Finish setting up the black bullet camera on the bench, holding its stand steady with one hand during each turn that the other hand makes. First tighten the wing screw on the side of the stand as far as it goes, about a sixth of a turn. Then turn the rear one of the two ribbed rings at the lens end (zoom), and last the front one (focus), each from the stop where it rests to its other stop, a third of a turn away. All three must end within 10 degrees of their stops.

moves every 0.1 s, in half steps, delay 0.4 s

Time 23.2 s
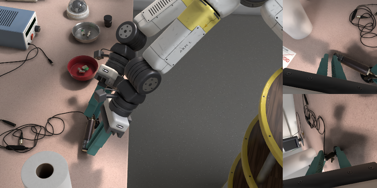C549 R470744437458555428528584547035e572661506 L473745408448579467478525594012e573638460

L514508500
L516504499
L513496496
L509486497
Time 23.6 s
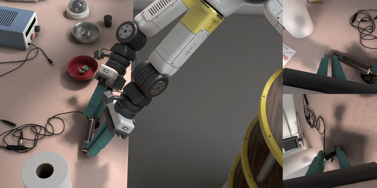C549 R470744437458555428528584548035e572661506 L474746408443575466474523594012e572634456

L504480499
L501480499
L503484497
L503490500
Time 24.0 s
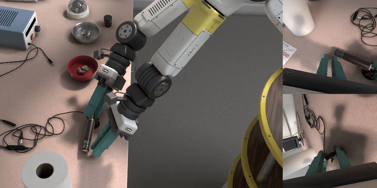C549 R470744437458555428528584547035e572661506 L476746408444576466475523594012e573632456

hold
hold
hold
R507494504501500501507 L507484499500500500540
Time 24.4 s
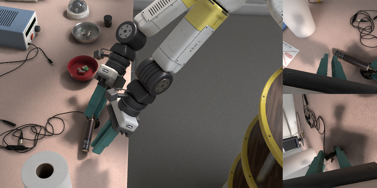C549 R470744437458555428528584547035e572661506 L476742408445576467475523594012e575631457

R511476514 L514464497500500500540
R517450528500500500500 L521444496500500500540
R522436540 L525430497500500500540
R525436548 L527426499500500500540
R525442551 L525428497500498500540e546486525
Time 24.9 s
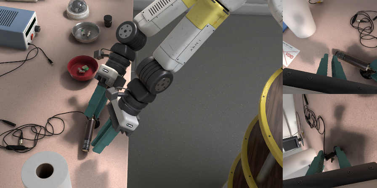C549 R471744437458555428528583548035e573659508 L477740408445576467475523594012e577629458

R519456543 L521442496500498500540e535494522
R514470531 L514460497499500501540e522498514
R508484514 L506480497499500501540e508504509
L503494497500500500540e499508507
